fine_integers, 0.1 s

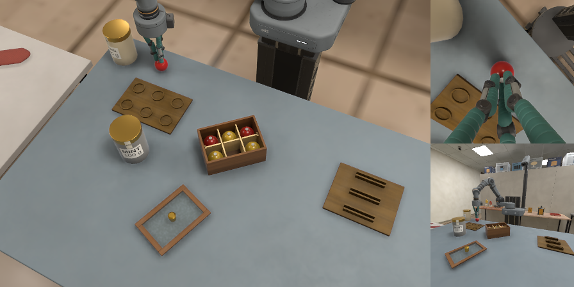R 368 -326 61, 0 0 -100, -100 7 0, 8. Base. Camera 1156 337 1142, -44 -27 -86, -44 90 -5
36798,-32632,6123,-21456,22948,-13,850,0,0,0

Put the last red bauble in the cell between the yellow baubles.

36798,-32632,7223,-21468,22957,-25,684,1,-3,-1
